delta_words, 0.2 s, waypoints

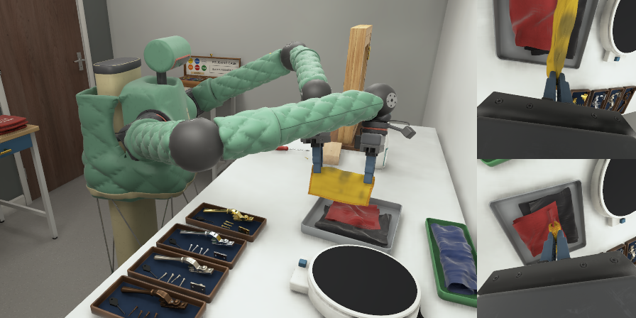R 349 415 858, -8 96 -27, -47 -28 -84, 5. L 228 416 923, 4 94 -34, -50 -27 -82, 5. Base. Camera 558, 0 39 92, 100 0 0

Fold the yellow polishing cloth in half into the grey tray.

R right 5 down 6 near 35 tipnear 4 tipleft 2 close 5 L right 5 down 7 near 35 tipnear 3 cw 1 tipleft 2 close 5 B500500500
